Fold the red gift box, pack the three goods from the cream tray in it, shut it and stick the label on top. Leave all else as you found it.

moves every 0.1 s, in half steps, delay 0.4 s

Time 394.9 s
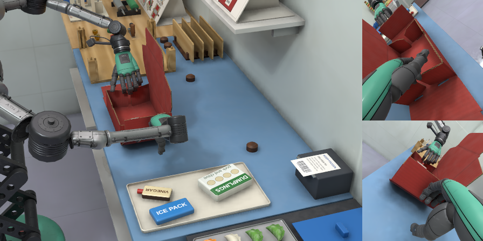C532 R480727584489593536473463589052t515513624i521581625m504579625r487581621l473583609e421675516 L448731669504600498470503595000t564404580i523431599m505428605r487433600l469440586e367662719

R488498554513500504500 Lr500498504
R488500554510500504500i499502501e503508511
R488498554m501501500
R488500551i499503501 Lr499499505
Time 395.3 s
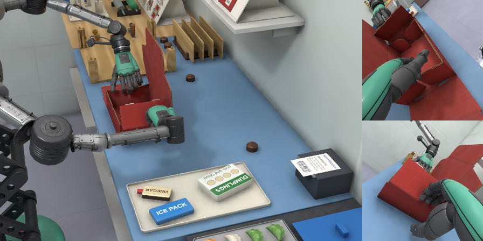C532 R476723596484585550475448581051t515513624i521579625m503580625r487581621l473583609e421679518 L448731669503600498470503595000t564404580i523431599m505428605r487432600l469440586e367662719

R491502545i500504500 Li500498503
R494506537496500499500i501500500r500498500l500498500
R495510530483500494500t500505500i500496500m500500501
R497514525469500491500t501511499i500493499m500498500r500496500l500496500
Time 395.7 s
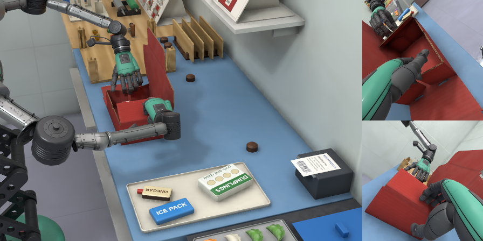C532 R473722606483582555476442578051t515513624i521579626m504580625r487581621l473583609e421682520 L449731669504600498470503595000t564404580i523431599m505428605r488432599l469440586e367662719

R500520520465500490500t501520497i500489498m500495499
R501522516465500487500t501517497m500495499r500495500l500495500
R501526516468500484500t500509499i500496500m500499500l500497500e513470507 Lr499497506
R503530517472502480500t499501500i500499500m500502501 Lr499496506
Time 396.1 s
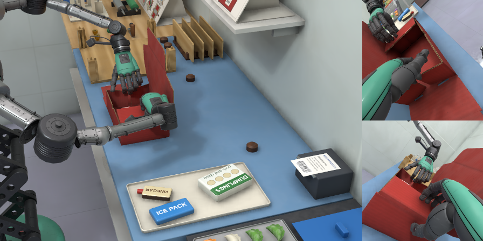C532 R471723613485586548474450582049t515515624i521578626m504580625r487579621l473581609e422682523 L448731669504600498470503595000t564404580i522430600m505428605r487434599l469440586e367662719

R504536516476502476500 L496538510
R505536511481502471500t499503500i500501500 Li501499502
R508530506483502469500i500501501
R510526502489504469500t500509499i500498500m500498499r500498500l500497500
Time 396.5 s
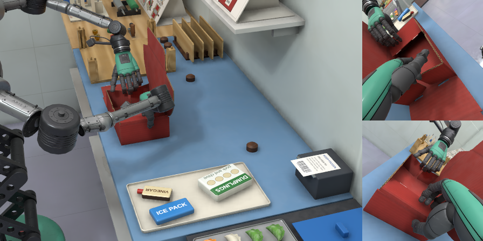C532 R471726614496597525471475592040t516520623i521573625m504576624r487574621l473576609e425675524 L448731669503600498470503595000t564404580i523430600m505428605r487434600l469440586e367662719

R510522499495504469500t500510499i499496500m500497500 Li501500502
R509520497499502470500t500509499i499494499m500496500r500497500
R509516494503502472500t500509499i499494499m500497500l500498500
R507514490507500473500t500509498i500493499m500497499r500497500l500498500
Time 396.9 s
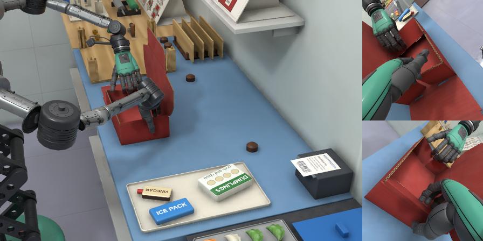C532 R472732615517598512469494595044t515518624i521576625m504578625r487574621l473576609e426672523 L448731669504600498470503595000t564404580i523430600m505428605r487433600l469440586e367662719

R507512487509500475500t500510498i500492499m500496499l500497500e482496467 Lr500497505
R509510486507500473500i500492499r500497500
R507510487507500473500t501507499i500490498m500497500l500498500
R507510490506500475500t501506499i499487498m500497500r500498500l500498500 Li500499503
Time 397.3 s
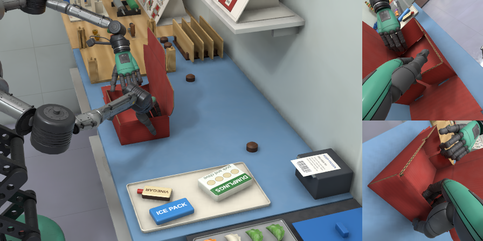C532 R474734613538592512471500596033t515525623i521572625m504574625r487571621l472573609e424671517 L448731669504600498470503595000t564404580i523430599m505428605r487433600l469440586e367662719

R506508492506502477500t501506499i499485497m500497500r500498500l500498500
R507508493506502477500t501507499i499484497m500496500r500498500l500498500 Lr499497505
R510508493505502479500t501510498i499482496m500495500r500497500l500497500
R510508493503500483500t502511497i499482496m500495499
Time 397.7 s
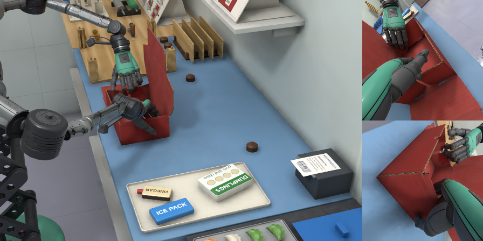C532 R474735612556581518470500595025t515532622i521572625m504570624r487568621l472570609e420671511 L448731669504600498470504595000t564404580i523430599m505428605r488432600l469440586e366662719

R510506493502500490500t502513496i499480495m500494498r500497500l500497500 Lr499498505
R511506495500502497500t502514495i499480494m500494498l500497500
Rt502516495i499479494m500494498r500498500
Rt502517494 Li500498503
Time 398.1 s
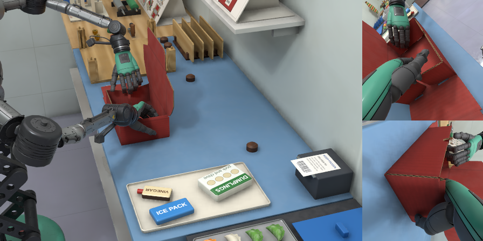C532 R474735611568570521470500595021t515533623i521570625m504568625r487565621l472567609e416673508 L448731669504600498470504595000t564404580i523431599m505428605r488432600l469440586e366662719

Rt503517494i499479493m500494498
Rt503518493i499478493
Rt503519493
hold
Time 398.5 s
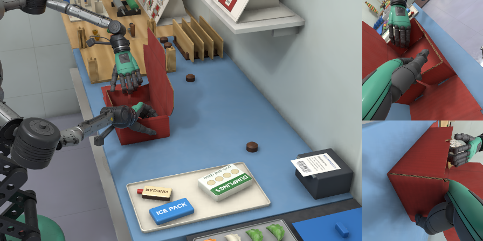C532 R474735611569569522470500595019t515534623i521569626m504566624r487562621l472564609e415674507 L448731669504600498470504595000t564404580i523431599m505428605r487433600l469440586e366662719

R511504495 Li501498503
R511502495
R511500495
R511498495 Li500498502
Ri500477493m500493498r500499500
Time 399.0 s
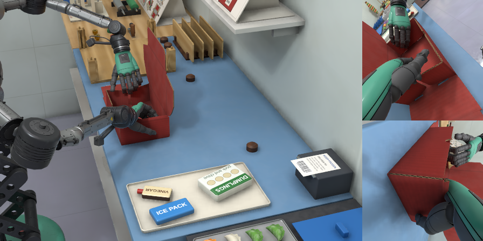C532 R474735611569569522470500595018t514534623i521569625m504566624r487562622l472564609e415674507 L448731669504600498470504595000t564404580i522431599m505428605r487433600l469440586e366662719

L496536507506500509500
R511500495
hold
hold
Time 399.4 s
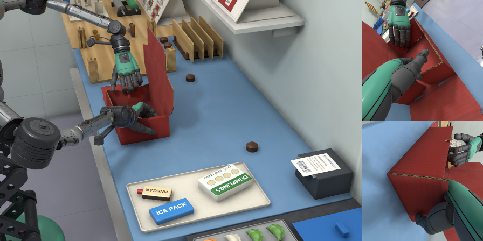C532 R474735611569569522470500595018t515535623i521569626m504566624r487562622l472564609e415674507 L448731669504600497470504595000t564404580i523430599m505428605r487433600l469440586e366662719

Li501499503
hold
R511500495
hold
R510498496
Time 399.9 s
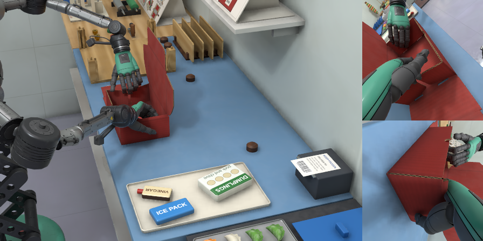C532 R474734611569569522470500595017t515534623i523568626m504565625r487562622l472564609e415674507 L448731669504600498470504595000t564404580i522430599m505428605r487433600l469440586e366662719

hold
Li500499503
hold
Lr500497506
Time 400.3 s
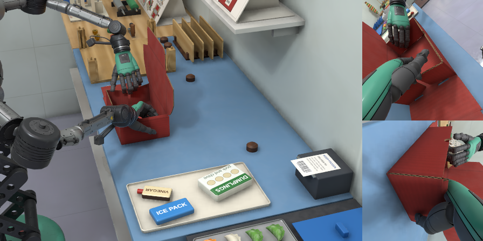C532 R474734611569569522470500595017t515535623i523568626m504565624r487562622l472564609e415674507 L448731669504600497470504595000t564404580i523430599m505428605r487433600l469440586e367662719

hold
R510500496499500501500t502513496i498483495m500495498
R507502507494502514500t501505499i499494499m500498500
R504506518491502528500t500499500i500501500m500501500r500501500 Lr499496506
R504506521490500535500i500502500m500502500r500502500l500502500
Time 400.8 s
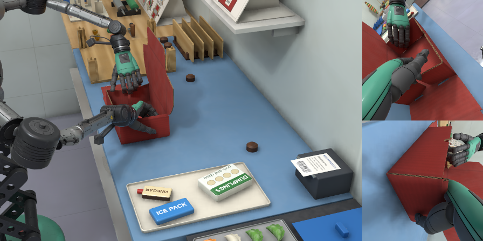C532 R474734611569569522470500595017t515535623i523568626m504565624r487562622l472564609e415674507 L448731669504600497470504595000t564404580i523430599m505428605r487433600l469440586e367662719

R503512517488500537500t499504499i500501500m500501500r500501500l500501500
R504516513488500537500t500505499m500501500r500501500l500501500
R505516511488500537500t501504499i501503500m500504500r500504500l500504500e523498539
R505516511491498534500t502498499i500507499m500508500r500510500l501510500e522498537
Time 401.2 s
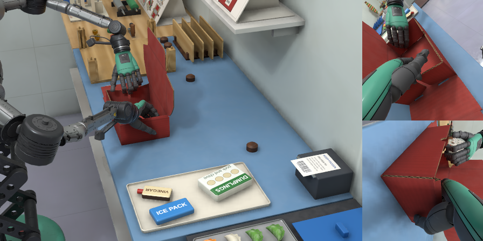C532 R474735612562576519471500596021t516530624i522568626m504564624r487562622l472564609e418672509 L448731669504600498470503595000t564404580i523430600m505428605r488434600l469440586e367662719

R504514510493498527500t503502499i499504500m500504501r500506500l500507500e517502531 Lr500496506
R503510506496500515500i499501500r500504500l500504500
R504504501t502502500i498497500m500501501r500497500l500497500
R504504499i499494499
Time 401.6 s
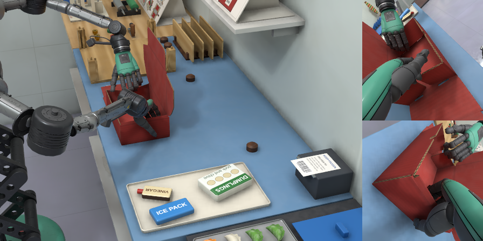C532 R473737614541590512471500596029t513525624i523570626m504567624r487564622l472566609e423671516 L448731669504600498470503595000t564404580i523430600m505428605r487433600l469440586e367662719

R506506497t502506499i499496499m500498499r500496500l500496500
R506504494t502517496i500492498m500494498 Li500498502
R509502492499500501500t503527492i499487497m500492498
R509502494t503527491i499485496m500492498r500495498
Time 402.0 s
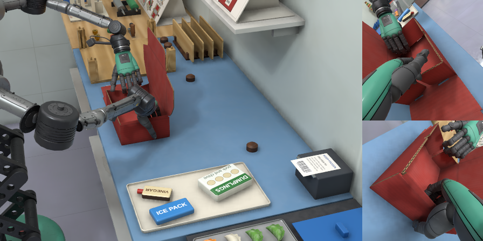C532 R473738614530595509471500596036t514521624i522573626m504572625r487570622l472572609e425671520 L448731669504600498470503595000t564404580i523430600m505428605r488433600l469440586e366662719

R507498496t503523493i499484496m500492498r501493498l500499500
R506496497i500483495m500491497l500498500
R506496497
R506496497t503520493i499482495m501490497l501497500
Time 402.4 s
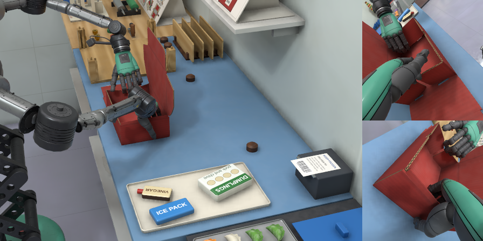C532 R474738613530595509470500596026t515529623i521569625m504570625r487567622l472569609e425671520 L448731669504600498470504595000t564404580i523430600m505428605r488433600l469440586e366662719

R506496497r500494498 Li500499502
Lr499497505
R506500497t503520493i499481494m500490497l500498500
hold
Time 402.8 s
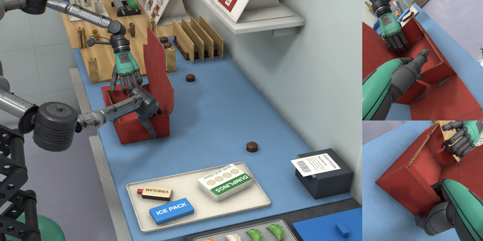C532 R474738612530595509470501595020t515533622i522568625m504568625r488566621l472567610e425671519 L448731669504600498470504595000t564404580i523430600m505428605r488433600l469440586e366662719

Li500499502
Lr499496506
R506502497501500501500
R507504496510498504500
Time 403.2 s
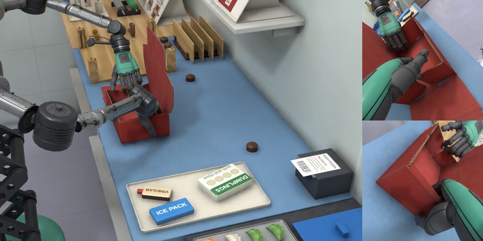C532 R474737612530595509470501595019t514534622i521568625m504567625r488565621l473565609e425671519 L448731669504600498470504595000t564404580i522430600m505428605r487433600l469440586e366662719

R509506494517496506500 Li501500502
R507506493521494507500t503521493i500481494m501489496l500499500 Lr500496506
R507504493523494506500
R506504494523494506500t502520493r500494498l500497499
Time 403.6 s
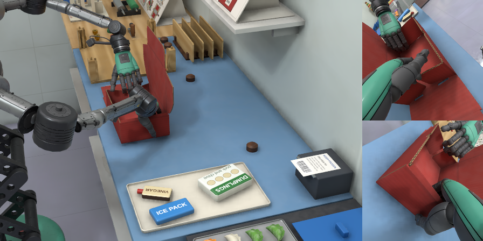C532 R474737612529595510469499595018t514534622i521567625m504567625r488565621l473563609e425671519 L448731669504600498470504595000t564404580i522430599m505428605r487433600l469440586e366662719

R506504494521494507500
R507502496518494507500 Li500499502
R506500497515496504500 Lr499497506
R506500497511498503500
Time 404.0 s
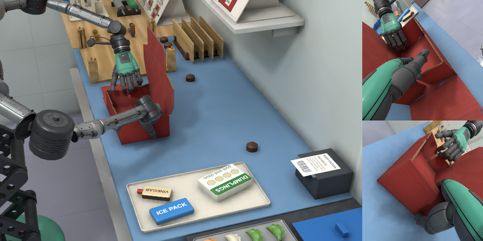C532 R474738611524594525465484592017t515535623i522567626m505566625r488565621l472564610e422675517 L449731669504600498470504595000t564404580i523431599m505428605r488432600l469440586e366662719

Li500498502
hold
hold
Rr501494498l502496499 Lr499498506
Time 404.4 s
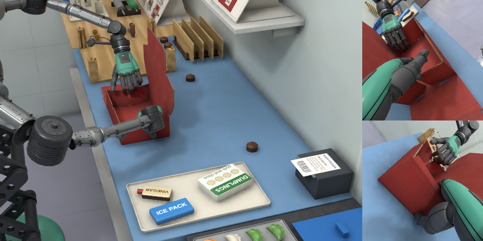C532 R474738611519591537463472588016t515535623i522566625m505565625r487565621l472564609e420680517 L448731669504600498470504595000t564404580i523431599m505428605r488432600l469440586e366662719

Li501499502
R504500501496504496500
R504502504485508490500t501519493l501497499
R503500506479510484500
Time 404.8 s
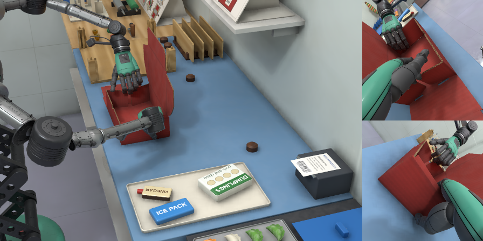C532 R474738611519591537462472588016t515535623i522566625m505565625r487565621l472564609e420680517 L448731669504600498470504595000t564404580i522430599m505428605r487432600l469440586e366662719

R503500506478512480500e509462489
R501502504478514477500
R501502504478514474500t501521492i498483494m500492497l499501501 Li500500502r499496506
R501500504485512473500
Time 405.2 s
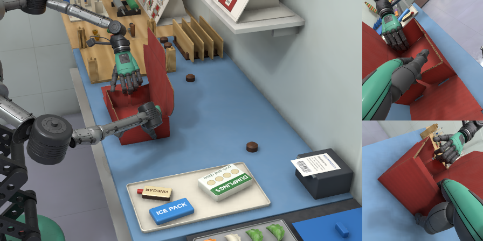C532 R474738611524593529464481591015t515535623i522565625m505564625r488563621l473563609e421678517 L448731669504600498470503595000t564404580i523430600m505428605r487433600l469440586e367662719

R503496500498506469500
R504494499509500469500t501523491i500486495r500498500l500499500 Li501500502
R501496499513498470500
R503496497515496472500
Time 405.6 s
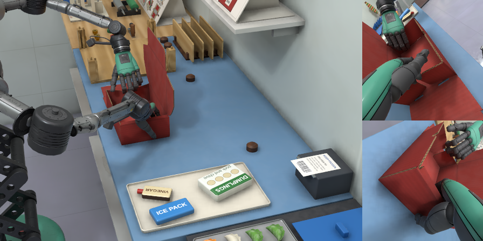C532 R474738611543590511471502596013t515534623i521562624m505562624r488561620l473562609e423671515 L448731669504600498470503595000t564404580i523430600m505428605r487433600l469440586e367662719

R501498499515496472500m500493497r500497499l500498500
R501496499510496476500
R500496500507496485500
Rt496524490i498486495m500494498l500498500
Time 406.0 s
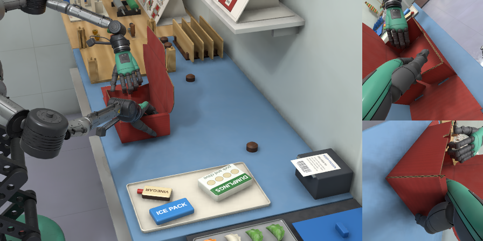C532 R474736611561578516472502596012t515535623i522561624m505561624r488560620l473562609e420670511 L449731669504600498470504595000t564404580i523431599m505428605r487433600l469440586e366662719

Li500499502
hold
R504502501 Li500498502
R504508501t494525489m500495498l500499500 Li501498502r500497507
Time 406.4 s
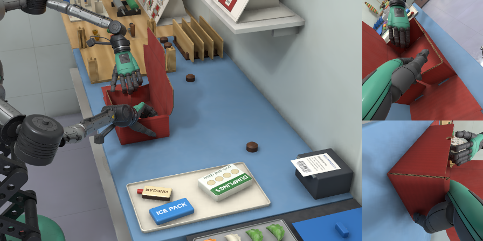C532 R474736611568571520472501596011t519534624i522561624m505560624r488559620l473560609e417673508 L449731669504600498470504595000t564404580i523431599m505428605r487432600l469440586e366662719

R504512501
R504514501r500500501
R504520501 Lr499497506
R504526501
R506528500t494526489i499488496r500499500l500501500 Li500500501
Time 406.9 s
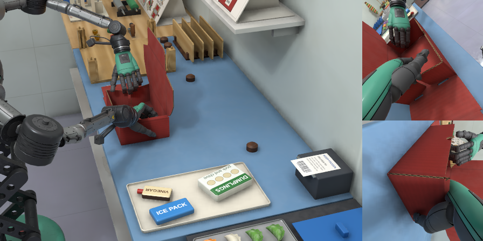C532 R474736611568571520472501596011t518534624i521560624m504559624r488558620l473558609e417673508 L448731669504600498470503595000t564404580i522430600m505428605r487432600l469440586e366662719

Rt502528488r500498500
R506526500
R506526500 Li501501501
Rr500498499l500499500
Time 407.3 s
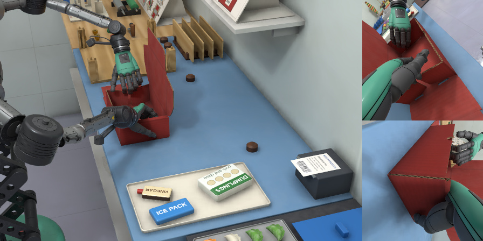C532 R474737611567571520472500596010t517533624i521559624m504558624r488558621l473558609e417673508 L448730669504600498470503595000t564404580i523429600m505428605r488433600l469440586e367662719

R506530500
R506534500
R506538500
R506540500l500501500
Lr499496505
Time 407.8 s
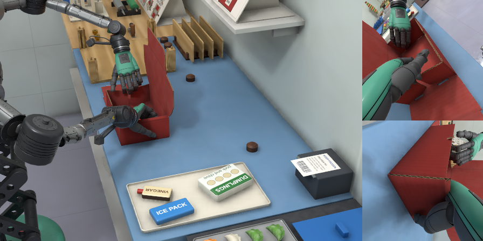C532 R474737611567571520472500596010t517533624i520558624m504558623r488557621l473558609e417673508 L448731669504600498470503595000t564404580i523430599m505428605r487433600l469440586e367662719

R506542500
Li500499502
Rl500499500
hold
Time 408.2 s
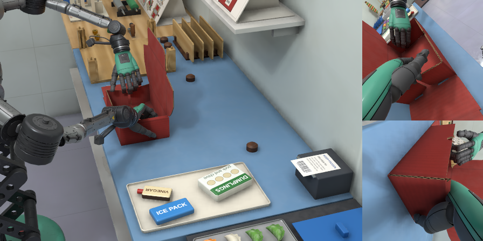C532 R474737611567572519472500596009t517533624i520557624m504557623r488556620l473558609e418673509 L448730669504600498470503595000t564404580i523431599m505428605r487433600l469440586e367662719

hold
Rt501523491i500494498m500499500 Lr500498505
Rt501519493i500496498m500500501r500500501l500501500
Rt501516495i500497499m500501501r500501501 Li500498502
Rt500514495i500499499
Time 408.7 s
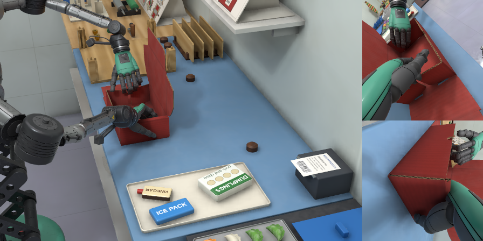C532 R474737611567572519472501596008t516533624i520556624m504557623r488556620l473558609e418673509 L448731669504600498470503595000t564404580i523431599m505428605r487432600l469440586e367662719

Rt500513496i500499500m500501500r500499500 Li501498503
R507542499t500512496m500501500r500499500 Lr500498504
Rt500512497i501500500m500501500 L497538506
hold
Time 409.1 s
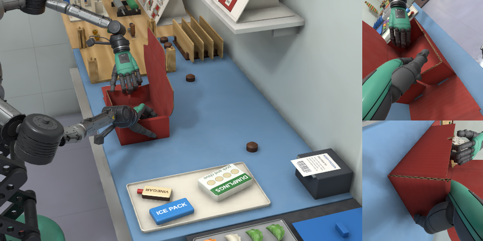C532 R474737611567572519472501596009t516532624i520556623m504557624r488556621l473559609e418673509 L448731669504600498470503595000t564404580i522430599m505428605r487433600l469440586e367662719

Rt501512497m500501500
Rt501512497
Rt501511497i499500500
R509526497t502519494i499496499m500498500r500499500
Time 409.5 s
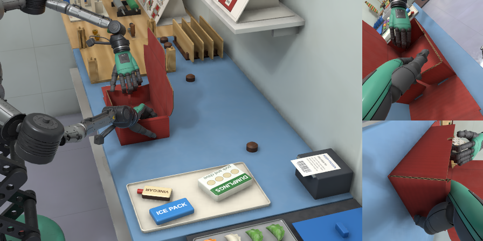C532 R474737612566572519472500596011t515531624i521557624m504558624r488556621l473559609e418672509 L448731669504600498470503595000t564404580i523430599m505428605r488433600l469440586e367662719

R506500497t503528489i499491496m500496498r500498499l500499500
R506488497t503529488i500490496m500495498
R504488501t502528488i500490496m500496498r501497499 Li500499504
Rl500498500 L494536508
Rt499527488 L494536508r499497505
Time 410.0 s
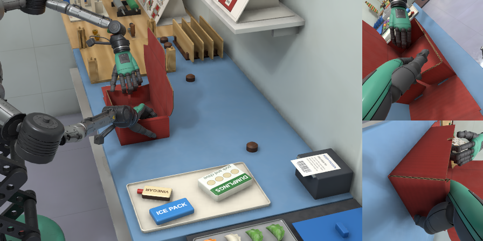C532 R474737611566572519471501596010t516532624i521557624m504558624r488556621l473559609e418672509 L448731669504600497470504595000t564404580i523430599m505428605r488433600l469440586e367662719

Rm500497499r500496498
Rl500501500
Rt498527488
Rl500501500 Li500498504
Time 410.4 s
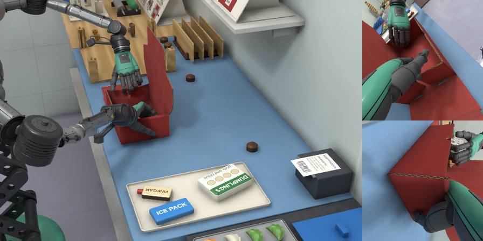C532 R474735611569570519472501596006t519535624i522556623m504556623r488556621l473557609e417673507 L448731669504600497470504595000t564404580i523431599m505428605r488433600l469440586e366662719

Li500497504
Rt497527488l500499500
hold
R503502503
R503508503t497526488
R503512503l500501500
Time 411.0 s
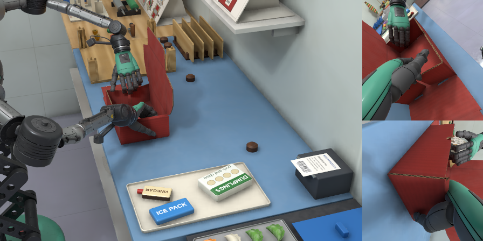C532 R474735611569570519472501596006t518535624i522556623m504556623r488556621l473557609e416673507 L448731669503600497470504595000t564404580i522431599m505428605r488433600l469440586e367662719

R503514503t496526488
R503518503 Li501498503r499498504
R503524503i499492497
R504528501l500499500
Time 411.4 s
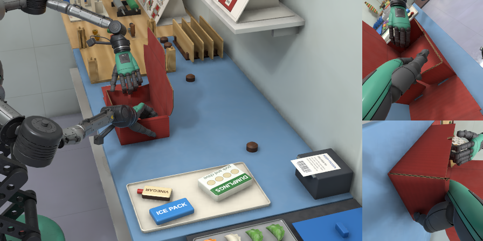C532 R474736611569570519472501596005t518535624i522555623m504556623r488555621l473556609e416673507 L448731669503600497470504595000t564404580i522430600m505428605r487433600l469440586e367662719

R504534501t501528488i499492497r500499500
R504536501
Rr500499500
Rr500498499l500501500
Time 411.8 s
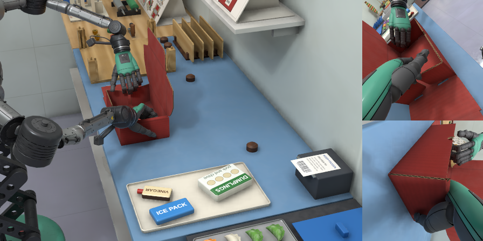C532 R474737611568570519472501596005t517535624i521554623m504555623r488555621l473557609e417674508 L448731669503600497470503595000t564404580i522429600m505428605r487432600l469440586e367662719

L497538508i501500503
hold
R506536500t501523491i500496498m500499500
R507540502t501519493i500498499m500501501r501500500
Rt500517494i500499500 Li501500502r499499503
